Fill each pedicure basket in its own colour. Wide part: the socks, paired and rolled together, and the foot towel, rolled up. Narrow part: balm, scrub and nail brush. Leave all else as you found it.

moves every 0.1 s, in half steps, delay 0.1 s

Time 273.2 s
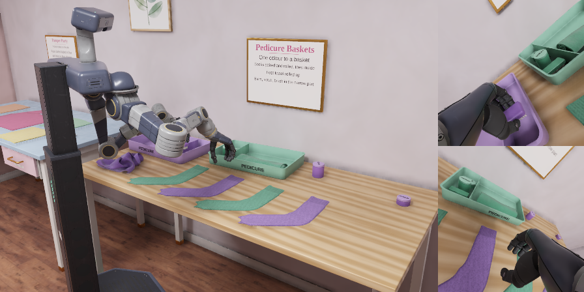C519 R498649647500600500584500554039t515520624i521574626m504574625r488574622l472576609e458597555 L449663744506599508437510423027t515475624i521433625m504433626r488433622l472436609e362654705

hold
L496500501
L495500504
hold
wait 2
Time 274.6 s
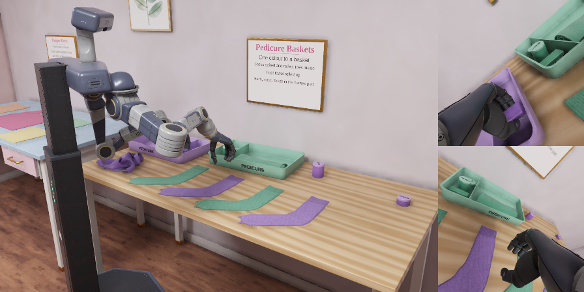C519 R498649647500600500584500554039t515520624i521574626m504574625r488574622l472576609e458597555 L449673744506600507437509423027t515475624i521433625m504433626r488433622l472436609e359654703

L498518501
L498514501
hold
hold
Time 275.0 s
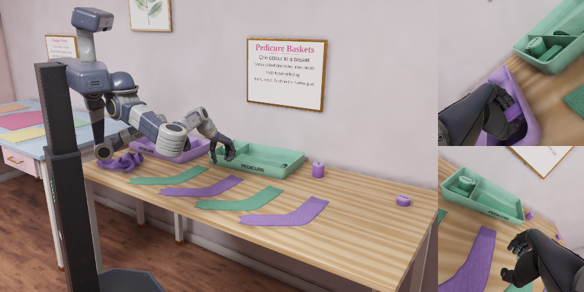C519 R498649647500600500584500554039t515520624i521574626m504574625r488574622l472576609e458597555 L450677744506600507437509423027t516475624i521433625m504433625r488434622l472436609e357654702

hold
L496502501
L496506501
L496508501
L498506501
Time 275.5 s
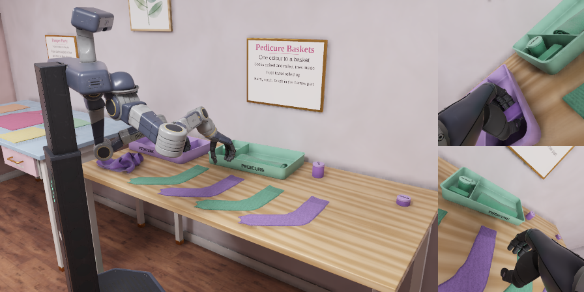C519 R498649647500600500584500554039t515520624i521574626m504574625r488574622l472576609e458597555 L449678744506600507437509423027t516475624i521433625m504433625r488434622l472436609e357654702

L498506501
L497508499498500501500
L497508499
L496508501
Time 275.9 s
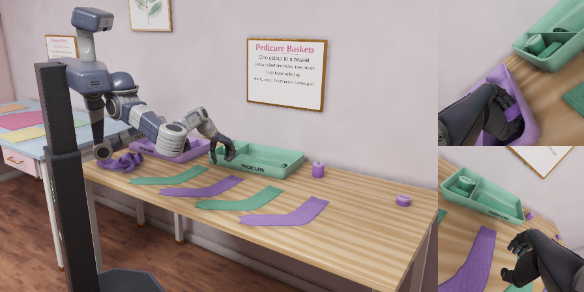C519 R498649647500600500584500554039t515520624i521574626m504574625r488574622l472576609e458597555 L449679744506600507437509423027t516475624i521433625m504433625r488434622l472436609e356654702

L496508501t499481495m501505499
L498498501500500500500
hold
L498500501
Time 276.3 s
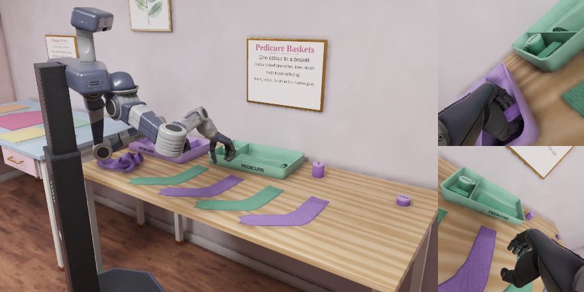C519 R498649647500600500584500554039t515520624i521574626m504574625r488574622l472576609e458597555 L449680744506600507437509423027t515475624i521433625m504433625r488434622l472436609e356654702

hold
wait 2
Lt500483496i500509498m500504499
L499498503501500502500t500493498i500504499m500502499r500501500
Lt500501500i500499500m500499500r500499500
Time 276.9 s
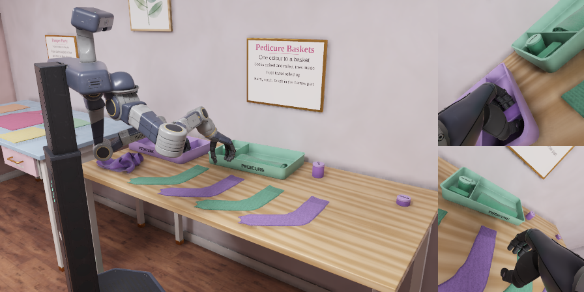C519 R498649647500600500584500554039t515520624i521574626m504574625r488574622l472576609e458597555 L449680744506600507437509423027t515475624i521433625m504433625r488434622l472436609e356654702

L498498501t500502500i500498500m500498500r500498500l500498500
Lt500503500i500497500m500497500r500497500l500496500
Lt500503500i500496500m500496500r500496500l500495500
Lt500503500i500496500m500496500r500496500l500496500
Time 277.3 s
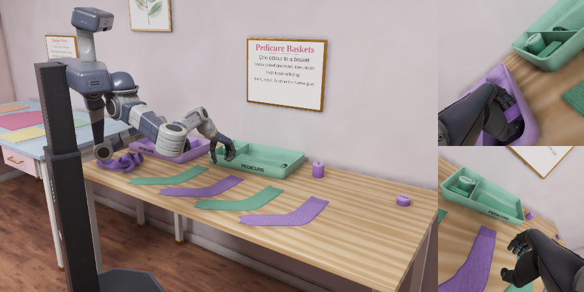C519 R498649647500600500584500554039t515520624i521574626m504574625r488574622l472576609e458597555 L449679744505600507437509423032t515478624i521431625m504431625r488432622l472434609e357654702

Lm500496500r500495500l500491500
Li500498500
hold
L498496501
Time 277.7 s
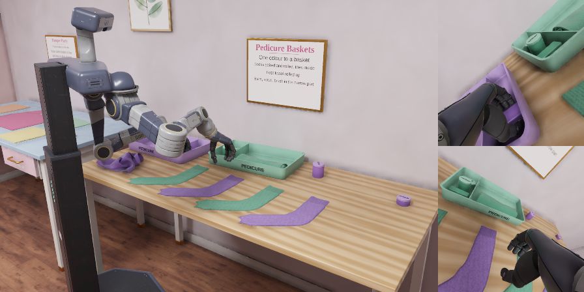C519 R498649647500600500584500554039t515520624i521574626m504574625r488574622l472576609e458597555 L449679744505600507437509423039t515481624i521427625m504427625r488426622l472425609e357654702

L498486501
L498470501
L498452501t500499500
L498438501499502498500
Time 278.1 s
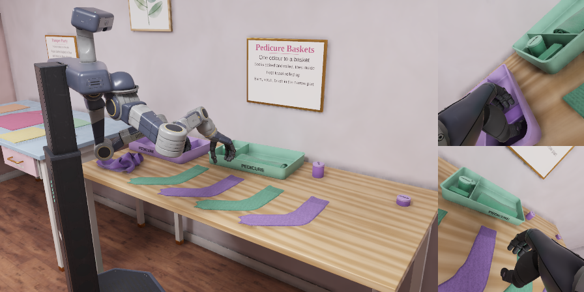C519 R498649647500600500584500554039t515520624i521574626m504574625r488574622l472576609e458597555 L449676744505600507437509423040t515481624i521427625m504426625r488426622l472424609e358654703

L499432503497504499500
L499434503498508501500
L502440506499514503500
L502446508499520503500
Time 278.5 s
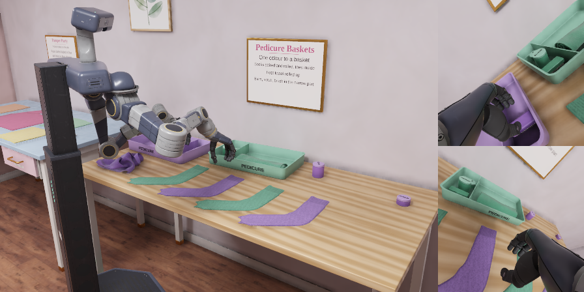C519 R498649647500600500584500554039t515520624i521574626m504574625r488574622l472576609e458597555 L450662745506600506434508425039t515480624i521426625m504426625r488426622l472424609e363653706

L502454508497520503500
L502464506496516501500
L501474504498512501500
L499480503500510500500
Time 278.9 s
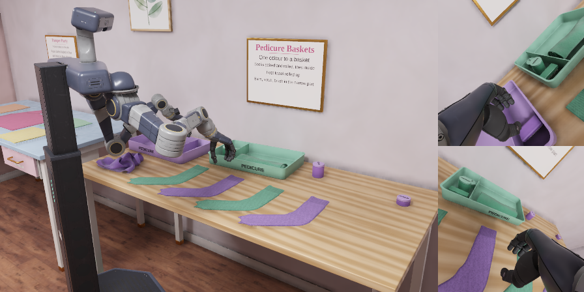C519 R498649647500600500584500554039t515520624i521574626m504574625r488574622l472576609e458597555 L451653746505600504425506434039t515480624i521426625m504426625r488426622l472424609e370651710

hold
hold
L498500501
hold
hold
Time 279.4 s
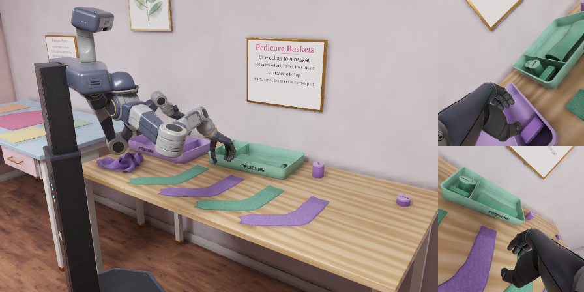C519 R498649647500600500584500554039t515520624i521574626m504574625r488574622l472576609e458597555 L451650746505600503422506438039t515480624i521426625m504426625r488426622l472424609e371651712

hold
B500499500
B501495501
B502490503
B503485504
